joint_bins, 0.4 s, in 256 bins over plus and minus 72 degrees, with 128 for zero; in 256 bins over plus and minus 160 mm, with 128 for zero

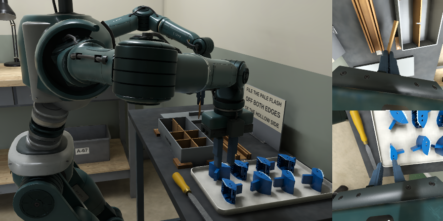R joints 115 76 -122 121 -89 80 -52, 366 -338 114, 0 1 -100, 100 9 0, 24. L joints 108 28 -117 91 -73 71 -58, 491 125 124, -1 -1 -100, -90 43 1, 2. Torso joints 388. Base. Camera 42 -955 451, 27 92 -30, 96 -28 1

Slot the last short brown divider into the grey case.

128 128 128 128 128 128 128 57 126 127 133 140 127 131 76 0 128 128 128 128
